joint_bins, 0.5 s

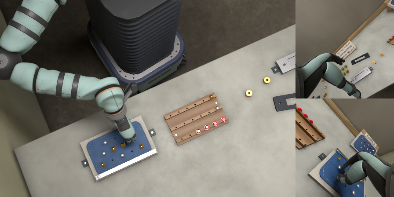R joints 47 79 -49 118 66 -76 90, 504 -322 55, 0 0 -100, 99 -16 0, 10, tips 13 24 104, 13 55 105, 6 36 62. L joints 77 82 -37 118 112 -107 88, 493 264 295, 0 0 -100, -100 0 0, 81, tips 13 10 103, 18 -89 104, 3 -90 105. Torso joints 219. Base. Camera 702 -375 1265, -21 13 -97, 54 84 0

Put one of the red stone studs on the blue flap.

171 62 113 92 134 76 151 31 128 128 128 128 128 128 128 128 128 128 128 128 129 128 128 128 255 128 128 128 128 128 128 128 128 128 128 128 128 128
